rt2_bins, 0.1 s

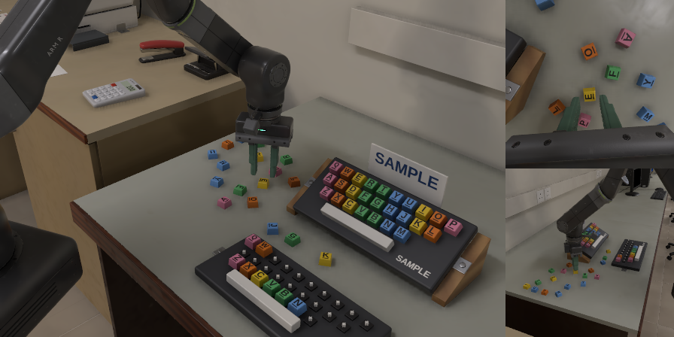R 543 -316 41, 0 0 -100, -13 99 0, 30. Base. Camera -381 -640 654, 79 30 -53, 35 -94 0

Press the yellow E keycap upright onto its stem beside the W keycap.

0 128 128 123 128 128 128 185 128 128 128
